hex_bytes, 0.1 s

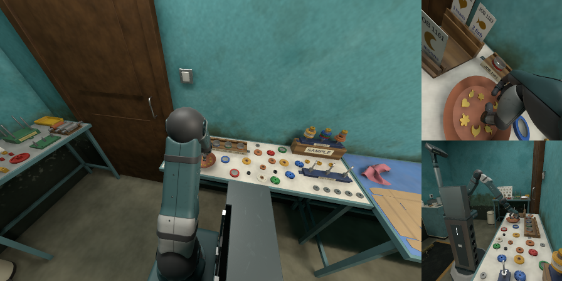R -33 674 650, -1 100 0, 14 0 99, 11, tips 17 29 107, 18 65 107, 6 43 74. Base. Head -79 39. Camera 1497, 0 63 77, 100 0 0

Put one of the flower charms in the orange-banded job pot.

81B80C8157F9863872E32800800800800800800800800800800800800800800
